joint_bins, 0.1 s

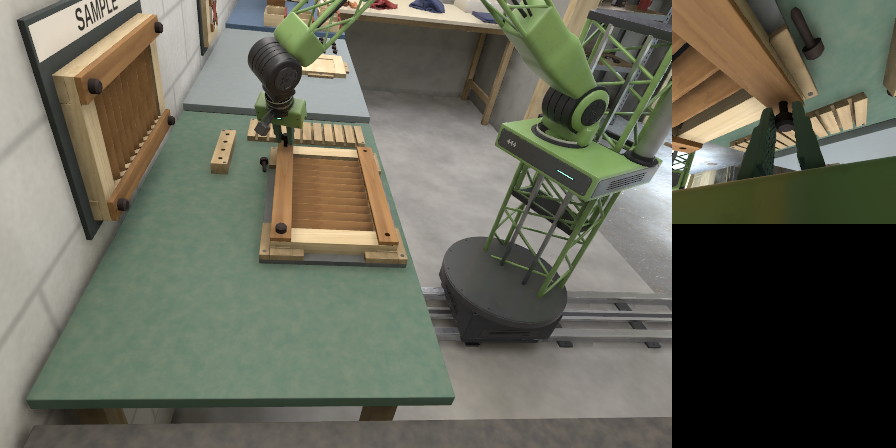R joints 7 50 86 -24 61 137, 901 -196 61, -27 -32 -91, 77 -64 0, 20. Torso joints 608. Base. Camera 1304 724 564, -43 -67 -60, -88 47 11

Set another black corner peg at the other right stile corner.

128 128 128 128 128 128 0 128 128 128 128
